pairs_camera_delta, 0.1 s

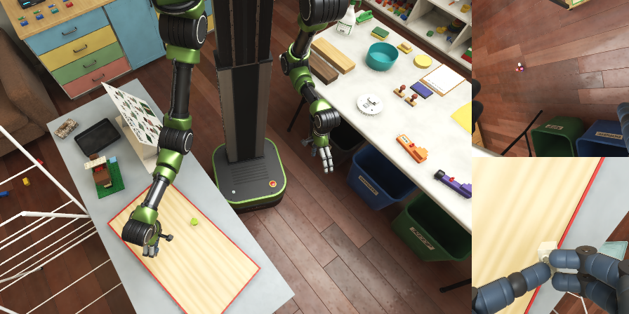R -312 354 1152, -6 72 69, -19 67 -72, 0, tips 0 -9 130, 12 7 131, -12 8 131. L 366 19 1287, 17 86 48, -19 -45 87, 126, tips 0 75 145, 12 -74 147, -12 -73 147. Base. Camera 2107, -3 -47 -88

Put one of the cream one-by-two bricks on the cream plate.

R: position x=-14 y=-20 z=+3 rotation rx=+4.6 ry=-18.1 rz=-17.1 grip=+1 thumb thumb_x=+0 thumb_y=+14 thumb_z=-11 index index_x=+0 index_y=-11 index_z=-7 middle middle_x=+0 middle_y=-11 middle_z=-7 | L: position x=+0 y=+0 z=+0 | base forward=+0 left=+0 turn_left=+0.0
